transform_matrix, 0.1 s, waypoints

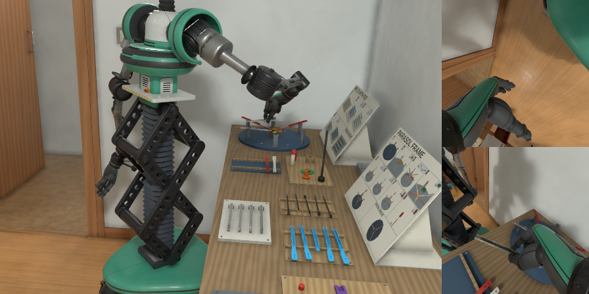R 377 -218 921, -33 5 -94, 20 98 -2, 0, tips 15 36 124, 16 56 126, 7 44 63, -10 41 57, -22 41 51. L -163 356 489, -84 -16 -51, -36 -53 76, 96, tips 15 12 123, 21 -106 124, 4 -106 125, -13 -107 122, -28 -104 102. Base. Camera -861 -1580 1426, 56 76 -33, 81 -58 4
right matrix: -0.922 0.202 -0.331 0.377 0.197 0.979 0.047 -0.218 0.334 -0.022 -0.942 0.921; gripper: 0.000; thumb: 0.015 0.036 0.124; index: 0.016 0.056 0.126; middle: 0.007 0.044 0.063; ring: -0.010 0.041 0.057; little: -0.022 0.041 0.051
left matrix: 0.394 -0.365 -0.844 -0.163 -0.831 -0.534 -0.157 0.356 -0.393 0.763 -0.514 0.489; gripper: 0.096; thumb: 0.015 0.012 0.123; index: 0.021 -0.106 0.124; middle: 0.004 -0.106 0.125; ring: -0.013 -0.107 0.122; little: -0.028 -0.104 0.102
base: 0.000 0.000 0.000

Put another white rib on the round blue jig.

right matrix: -0.837 0.452 -0.309 0.403 0.430 0.892 0.141 -0.189 0.339 -0.015 -0.941 0.924; thumb: 0.016 0.044 0.122; index: 0.017 0.048 0.122; middle: 0.007 0.045 0.063; ring: -0.010 0.042 0.056; little: -0.022 0.042 0.051
left matrix: 0.394 -0.365 -0.843 -0.163 -0.831 -0.534 -0.157 0.355 -0.393 0.763 -0.514 0.488
